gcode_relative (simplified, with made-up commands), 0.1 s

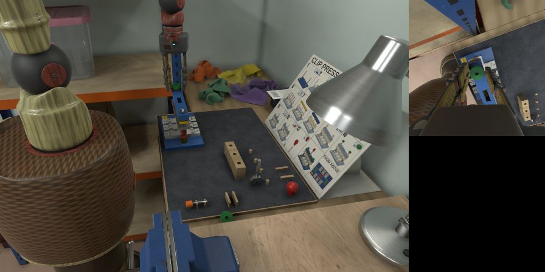R 361 277 123, 0 0 -100, 97 -25 0, 39. Camera 309 -720 551, 13 83 -55, 99 -15 0

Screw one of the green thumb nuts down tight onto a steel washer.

G91 G1 X0.0 Y0.0 Z0.0 A0.0 B0.1 C11.1 S38.7
